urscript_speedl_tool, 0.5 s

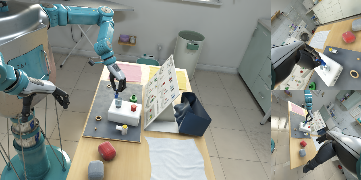R -224 464 494, 0 100 0, 74 -1 67, 96, tips 15 -12 123, 21 106 124, 4 106 125. L -26 661 899, 0 100 0, -84 0 54, 3, tips 16 -38 124, 24 -55 125, 6 -57 125. Camera 871, 6 59 81, 99 -10 0

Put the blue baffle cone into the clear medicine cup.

speedl(in_tool([0.000, 0.000, 0.000, 0.00, 0.00, 0.00]), a=5) # right
rq_move(0) # right
set_thumb([0.000, 0.000, 0.000]) # right
set_index([0.000, 0.000, 0.000]) # right
set_middle([0.000, 0.000, 0.000]) # right
speedl(in_tool([-0.031, -0.006, 0.015, 0.00, 0.01, -0.09]), a=5) # left
rq_move(255) # left
set_thumb([0.000, 0.000, 0.000]) # left
set_index([0.000, 0.000, 0.000]) # left
set_middle([0.000, 0.000, 0.000]) # left
